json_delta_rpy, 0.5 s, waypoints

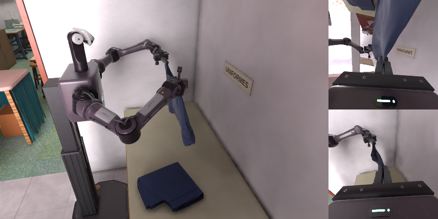R 588 -34 530, 20 96 -20, 98 -21 1, 4. L 590 301 530, 25 -95 -20, 97 26 0, 3. Base. Camera 300 -1173 1033, 15 84 -52, 98 -19 -1

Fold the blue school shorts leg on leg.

{"right": {"position": {"x": 6.3, "y": -0.9, "z": -4.1}, "rotation": {"roll": -0.1, "pitch": 0.1, "yaw": -0.1}, "grip": 0.05}, "left": {"position": {"x": 5.7, "y": 0.2, "z": -4.0}, "rotation": {"roll": 0.0, "pitch": 0.2, "yaw": 0.1}, "grip": 0.00}, "base": {"forward": -0.2, "left": 0.1, "turn_left": 0.0}}
